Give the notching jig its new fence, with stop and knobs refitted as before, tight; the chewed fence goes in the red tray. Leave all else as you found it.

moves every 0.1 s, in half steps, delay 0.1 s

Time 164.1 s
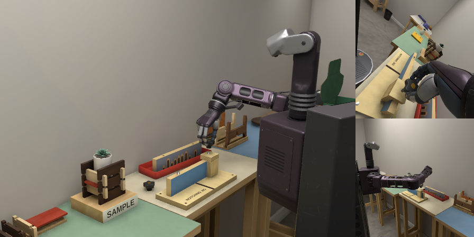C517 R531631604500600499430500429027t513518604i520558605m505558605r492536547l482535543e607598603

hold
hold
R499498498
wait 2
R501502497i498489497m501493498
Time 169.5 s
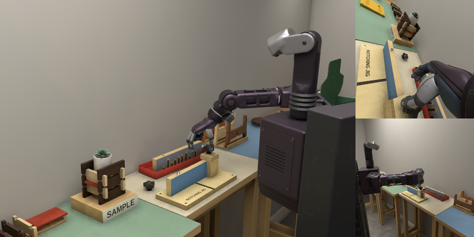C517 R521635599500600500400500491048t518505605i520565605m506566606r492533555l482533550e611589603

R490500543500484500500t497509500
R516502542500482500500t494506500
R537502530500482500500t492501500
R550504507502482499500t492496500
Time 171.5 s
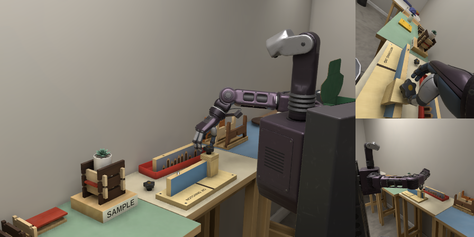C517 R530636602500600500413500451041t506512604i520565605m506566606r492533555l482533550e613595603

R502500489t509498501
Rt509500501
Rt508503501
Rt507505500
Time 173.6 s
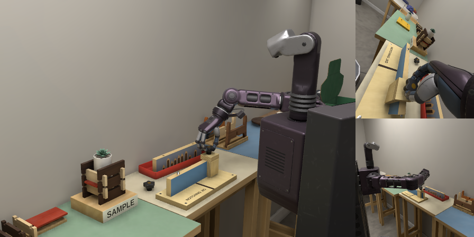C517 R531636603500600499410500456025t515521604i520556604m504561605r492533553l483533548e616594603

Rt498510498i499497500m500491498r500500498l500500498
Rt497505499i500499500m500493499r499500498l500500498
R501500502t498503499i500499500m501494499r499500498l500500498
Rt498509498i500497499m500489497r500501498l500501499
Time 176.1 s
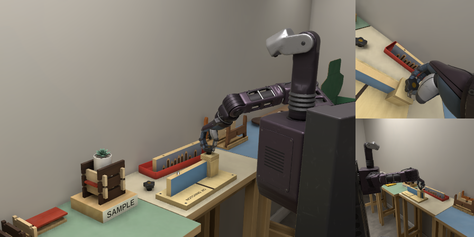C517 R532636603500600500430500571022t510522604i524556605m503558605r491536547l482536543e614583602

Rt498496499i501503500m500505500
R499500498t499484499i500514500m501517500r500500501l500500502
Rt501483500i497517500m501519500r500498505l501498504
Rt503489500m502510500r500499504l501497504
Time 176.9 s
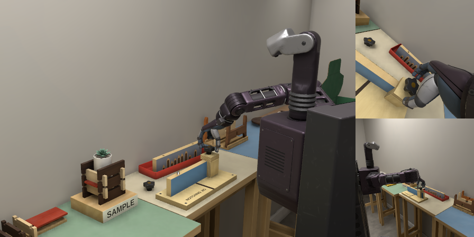C517 R532636604500600500423500564053t512507604i520572605m505572605r492534554l482533548e616583602

Rt500501500l500500501
Rl500500501
R498498497
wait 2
R501500497500504500500t500505500i500497499m500495500
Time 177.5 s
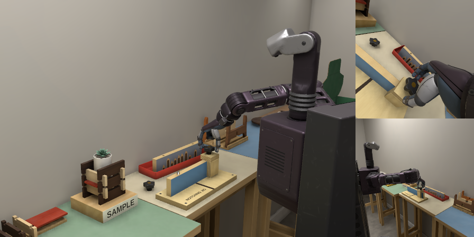C517 R532636603500600500420500560050t513508604i520570606m505571605r492534555l482533550e617584602

R501500497500508500500
Rt500505500i500496500m500495500
R499498496502504499500t500504500i500495500m500495500
Rt500504500m500495500
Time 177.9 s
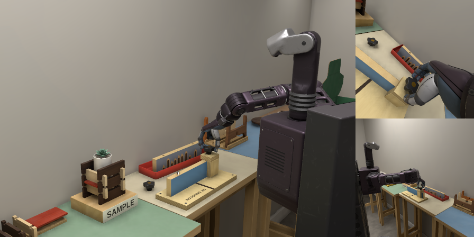C517 R532636603500600500422500563042t513512604i520567605m505566605r492534555l482533550e617584602

Rt500504500i500495500m501500500
Rt500504500i500501500m500501500
Rt500504500i500501500
Rt500504500
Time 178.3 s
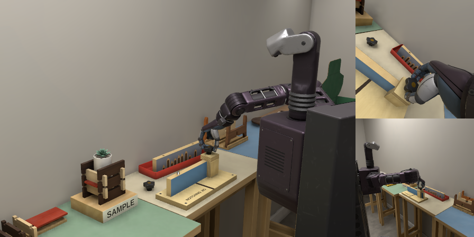C517 R532636603500600500422500563035t513517605i520564605m505565605r492534555l482533550e616584602

Rt500504500
Rt500504500
Rt500504500
Rt500506499i500496500m500496499
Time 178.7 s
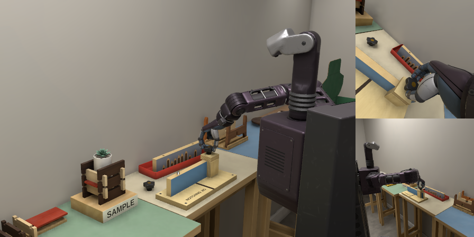C517 R532636603500600500422500563031t513522605i520566605m505565605r492534555l482533550e616584602

Rt501519494i499489498m500489497r500500498l501500498
Rt503528488i498484497m500484495
R499500498500504500500t503528488r500500497
R498498497500530500500t503528488i498485496m500485495l500500498e480486499
R498498497500558500500i498485497r500500498e455462494
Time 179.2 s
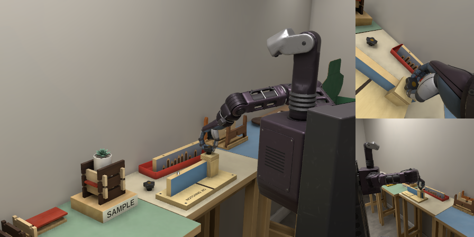C517 R532636603500600500427500568026t512524604i521563605m505563605r492534553l482533548e615583602

R496498498500576500500t505530486i497483496m500484494r500500498l500500498e436442487
R497498499500580500500t508534483i496481495m500484494r500500498l501501498e425430478
R500498500500582500500t511537480i496480494m500482493r500500498e416426467
R500498500502580499500r500500498l500501498e417430462
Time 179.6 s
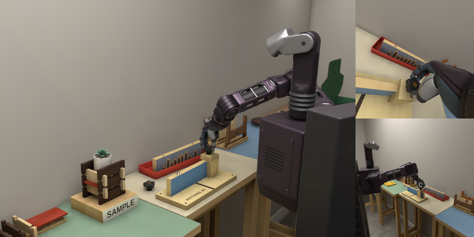C517 R531636603499600499470500596022t504526603i523561605m505561604r492533550l483534545e601571598

R503498501502566499500t515538479i494479494m499479492r500501498e429446463
R504498499499548498500t517536480i493480494m498477491l500500498e451462470
R507498500499528498500
R507498500t520537479i494479493m500476490r500501499l500501499
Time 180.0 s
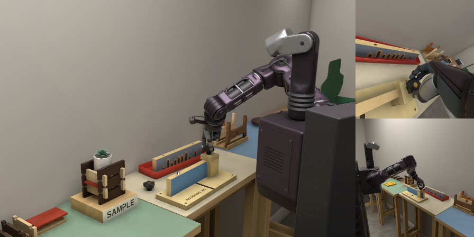C517 R530636603499600500503500600020t501527602i523559605m503561605r492534548l482534543e591563593

Rt521539478m501476490
hold
hold
R503500498499526498500t517539477i492478492r500501499e472480480
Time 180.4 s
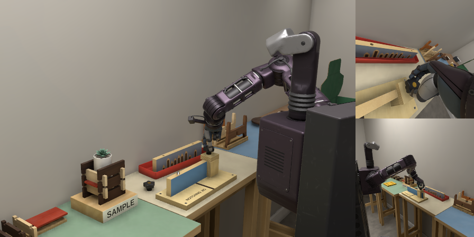C517 R531636603500600500505500600020t505527603i525559605m507560605r492535548l482535543e590562592

R503500498499548498500e447464461
R503500498499554498500t520539476i492477491e444464456
R503500498500546500500e458478466
R506500498500528500500t523540476m498476489
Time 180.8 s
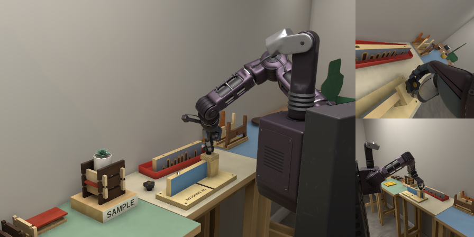C517 R530636603500600501533499595020t501527602i524559605m507561606r492536547l482535543e581556585

Rt524541476i493476491m498474488
hold
hold
R510500493t525542475i496478492m504477490
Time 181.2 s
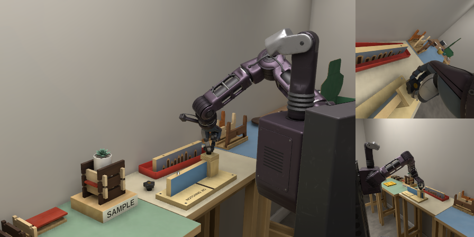C517 R530636604499600501536499593021t501525603i521558605m499560605r492536547l482535543e580556584

R510500493496498498500t515524492i497489497m504486496
R509500496496484498500t499501500i499500500m500499500
R508500497497478499500t498498500i499502500m498502500
R508500497499486498500t497496499i499503500m498505500
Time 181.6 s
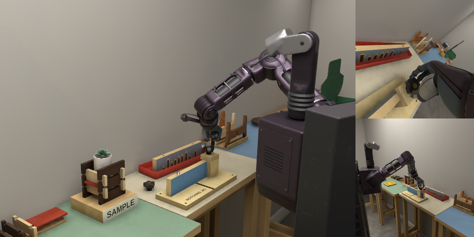C517 R531635603500600500527500596024t503523604i523560606m501561606r492536547l482535543e583556585

R507500496t501487499i499509500m499511500r500500501l500500501
Rt506481499i499515499m501515499r500497503l501497503
Rt509484500i498515499m503508500r500498505l500499503
Rt507494501i498504500m504500500r500499503l501498503
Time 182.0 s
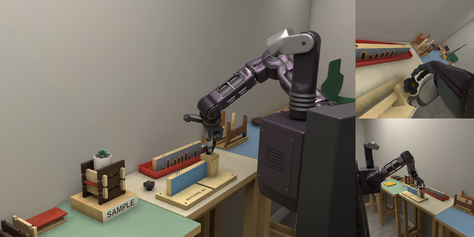C517 R532635603500600500525500597056t508507603i522575605m502574605r492534550l482533545e583556586

R498500497500480500500t504501501i498496500r500500502l500500504e513492501
R499500498500444500500t502503501r500500502
R502500499500414500500
R503500498498404501500t501501500m501499500r500500502l500500502e593526546
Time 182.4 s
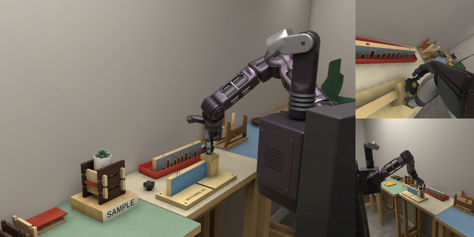C517 R531636603501600500494500600051t512507605i520571605m505571606r492534553l482533549e589555588

R502498499498402501500e604544551
R500498500501404502500r500500502e604558548
R499498498501402502500
R501500497500402500500
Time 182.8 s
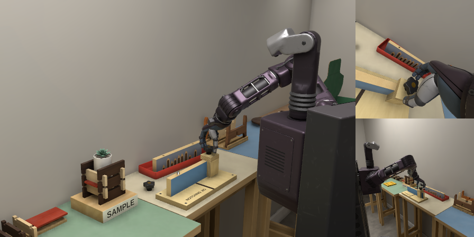C517 R532636603500600500433500574050t512508604i520571605m505571606r492534555l482533550e609564596

R501500497500406500500e559534513
R499500498500412500500
R498498501500422500500
R498498501501452502500
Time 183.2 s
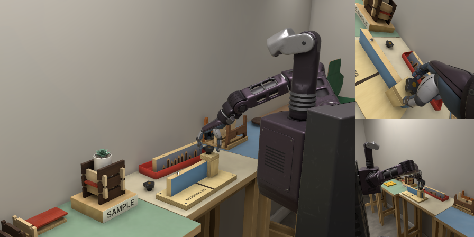C517 R532636603501600500403501523050t512508604i520571605m505570606r492534555l482533550e617569598

R499498498501480502500
hold
hold
R499500498500502500500t500501500i500499500m500498499
R501500497500508500500t500505500i500495500m500495499
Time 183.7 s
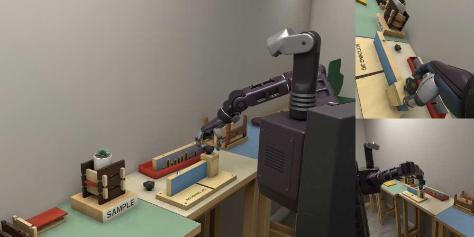C517 R532636604500600500401500515050t512508604i520571605m505570606r492534555l482533550e618571599

R501500497500512500500m500495500
R499498496500510500500t500501500i500498500m500499500
Rt501510499i500495500m500496499r500500499l500500499
Rt500502500i500498500m500499500r500500501l501500500
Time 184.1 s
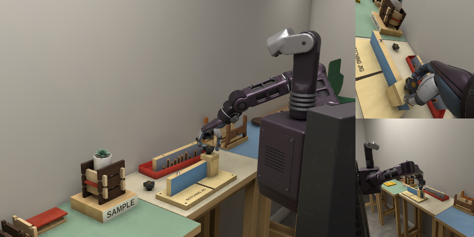C517 R532636603500600500402500521042t512512604i520567605m505566605r492534555l482533550e618570598

Rt501509499i500495499m500495499r500500499l500500499
Rt501519495i499490498m500489497r500500498l500500498
Rt503532488i499483496m499482494l500500498
Rt504533485i498482495m499481493r500500498l501500498
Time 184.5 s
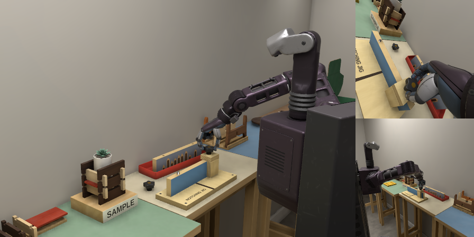C517 R532636604500600500402500521028t513521603i520561605m505563604r492534554l482533549e618570598

R501498497500506500500t504535484i498480495m499480493r500500498l501500498
R502500496501534497500t504535483i497480494m500477492r500500498e499508503
R501500497501564497500i497479494m501479492r500500498l500500498
R498500497500584500500i496478492m501483493r500500498l500500498
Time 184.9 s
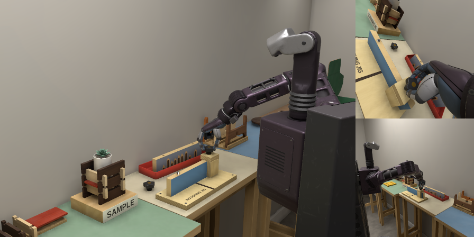C517 R532636603500600500406501534023t511524603i521560605m504558604r492534551l483533546e617570599

R499500498501592502500t509536482i495476492m500479492r500500498
R500500500501578502500t514537481m500477491r500500498l500501498
R505500504502558499500t518535482i494478492m500476490e459486493
R506498506501534497500t523535482m498475489r499501499
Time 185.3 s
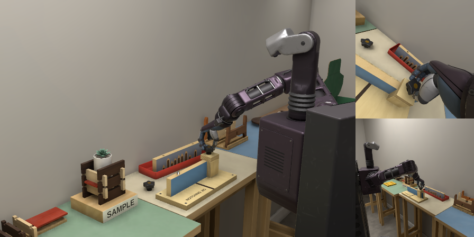C517 R531636602499600500436499577017t498528601i523555605m507560605r492533549l482534544e609569598

Rt525534482i493479492m497474489l500501499
Rt528534481i493479491m496475489
R508500504m496473488r500501499
hold
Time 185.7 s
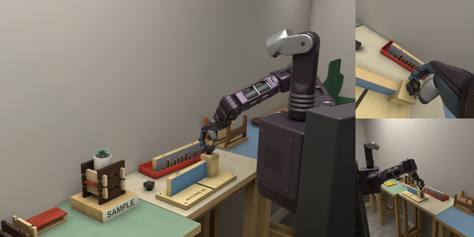C517 R531636602499600500442499582016t497528601i525553605m508560605r491534548l482535543e608568598

Rt517523492i493486495m497483494
Rt503504499i498498499m499497499r500500501
Rt499498500i499502500m499501500r500499501
Rt500496500i500504500m499503500
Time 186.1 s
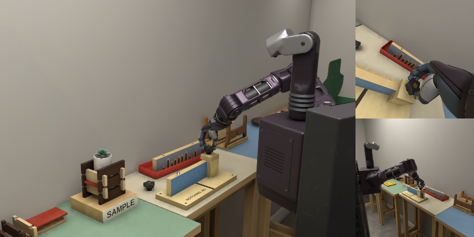C517 R531636602499600500443499582018t495527600i526554605m508562606r492535548l482535543e608568598

Rt504489501i500508500m499507500r500500501l500500501
Rt511479503i496518500m499516499r500500503l500499501
R504500507500504500500t514482503i493520500m498516499r500499503l500498504
Rt511490502i492515499m498507499r500498503l500499503
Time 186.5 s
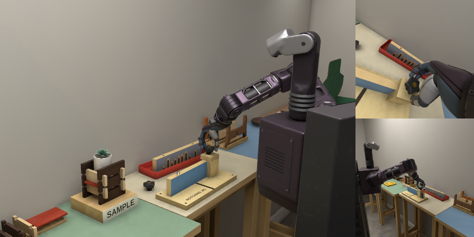C517 R532636603500600500444500583052t505509603i524571605m507576605r492534551l482534545e608568598

Rt507498501i496502500m499495500r500500504
Rt503501501i499496501l500500501
R497490495t502501501r500501503l500500501
R497468495l500500501
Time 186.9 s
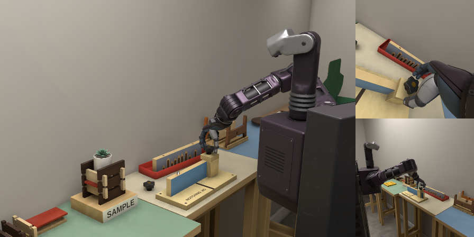C517 R532635603500600500445500583052t512507605i520572605m506572605r492534554l482533547e608568598

R484458491500492500500t501502500l501499503
R458476477500478500500t501514499i500494500m499494499r500500499l501500501
R432502466500466500500t501502500i500499500m500498500r499500500l501500502
R417528462501460497500t501517498i499490499m500490499r500500499l500500499e437514499
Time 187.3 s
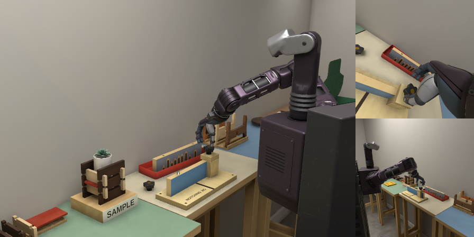C517 R525631600500600500435500576040t513515604i520568606m505568605r492534555l482533549e603566597

R414538461500460500500t500495500i500501500m500501501r500500501l500500501
R416544460500460500500
R418544461501460502500i501504500
R418544461501458502500
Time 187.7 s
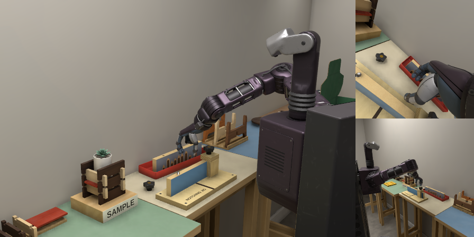C517 R508639593501600500417501555044t513512604i520568606m505568606r492534556l482533550e590572596

R417544459501458502500e432536485
R416546460500458500500
R416546460500460500500
R418544461498460501500
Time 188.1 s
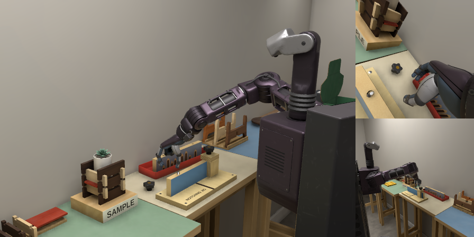C517 R494647586501600500405501533046t513510604i520568605m505569606r492534556l482533550e579577594

R426538465499464503500
R443530473501472502500
R461520481501480502500
R481510489
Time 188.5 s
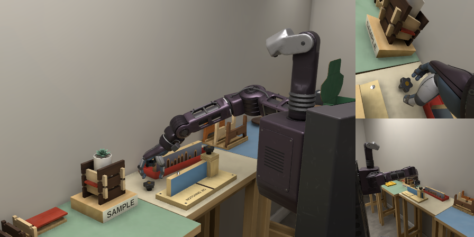C517 R480654580501600500400501509046t513510604i520568605m505569606r492534556l482533550e566589588

R491504494501496502500
hold
hold
hold
R499514498e495502496
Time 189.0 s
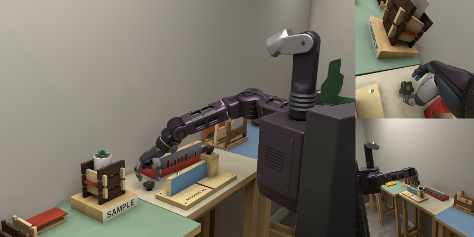C517 R478655579500600500400500508046t513510604i520568605m505569606r492534556l482533550e565590587

R497526499t500506500i500495500m500495500
R497528499
R499522498i500495500m500494500
R501512497t500504500i500495500m500494500
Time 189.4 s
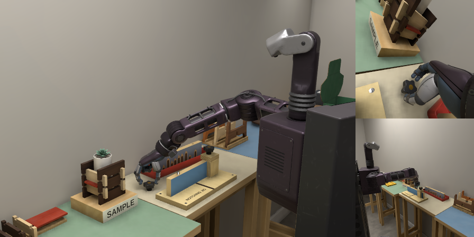C517 R478659579500600500400500508038t513514605i520565605m505565606r492534556l482533550e564592587

Rt500504500i500495500m500494500
Rt500504500i500495500m500494500
Rt500500499i500499500m500499499
Rt500507498i499497499m500497498r500500499
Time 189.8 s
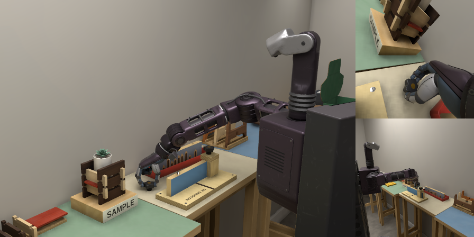C517 R478660579500600500400500508031t513517605i520560606m505560606r492534556l482533550e563593586

Rt501515497i499494499m500494498r500500497l500500498
Rt502519496i499492498m500491497
Ri499492498l501500498
Rt501517496i498490498m500490497r500500498l501500498
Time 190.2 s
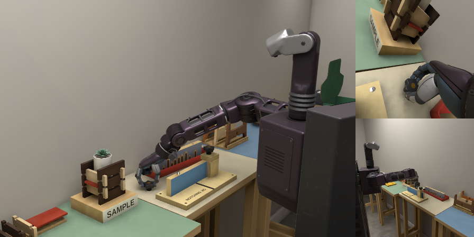C517 R478660579500600500400500508027t513519604i521559605m505559605r492534553l482533548e563593586

Rr500500498
Rr500500498l500500498
R502492499r500500498l500500498
R502482499
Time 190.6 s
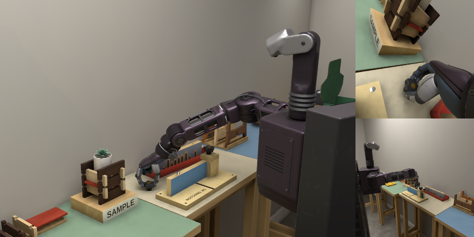C517 R478660579500600500400500508027t513519604i520559605m505559605r492534551l482533546e564593587

R501472497r500500498l500500498
R499466498
R499470498
R502480499r500501499l500501499
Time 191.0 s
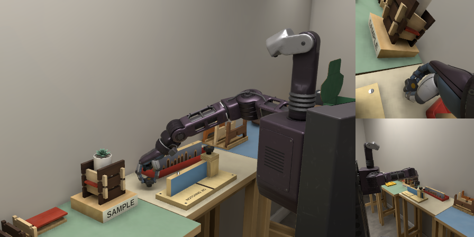C517 R478655579500600500400500508027t513519604i520559605m505558605r492533549l482533544e564590587

R501490497
R501496497
hold
Rr500501499l500501499
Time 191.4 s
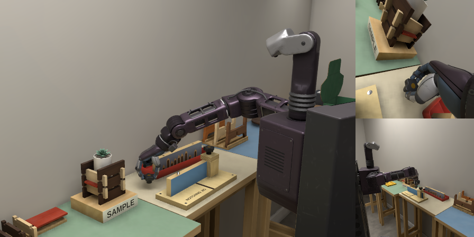C517 R478653579500600500400500508027t513519604i520559605m505558605r492535547l482535543e565589587

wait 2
R505494497500494500500
R512488492500484500500r499501499
R519484489500474500500
R523480487500466500500
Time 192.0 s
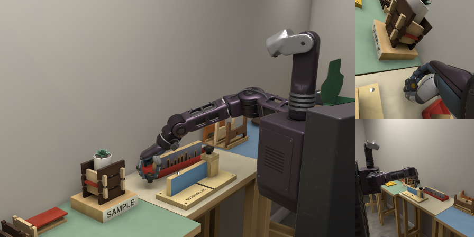C517 R480652578500600500400500498027t513519604i520559605m505558605r491536547l482535542e567589589

R525478488500462500500
R527476487500460500500
R527476487500460500500e522508514
R526476485500460500500e519504511
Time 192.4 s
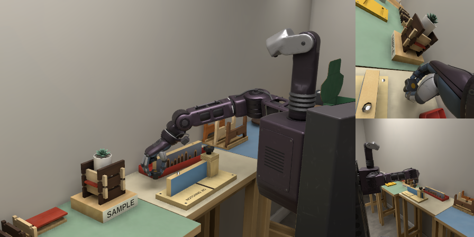C517 R485647576500600500404500472027t513519604i520559605m505558605r491536547l482535542e572591592

R526476485500460500500
R528478484499460498500
R527478487499462498500
R526478485500462500500
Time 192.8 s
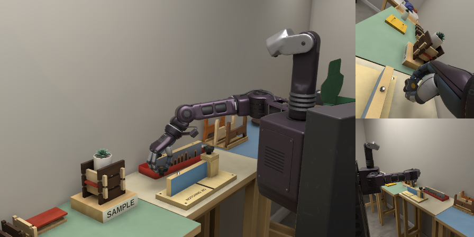C517 R490643574500600500415500448027t513519604i520559605m505558605r491536547l482535542e575593594

R526476485500460500500
R526476485500460500500
R525478488500462500500
R524478486500462500500
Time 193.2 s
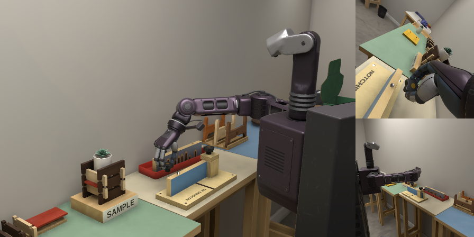C517 R495638571499600500432499427027t513519604i520559605m505558605r491536547l482535542e575594594

R526476485502460499500
R526476485502460499500e498488497
R526480485502462499500e495478496
R524486486500466500500e493480497
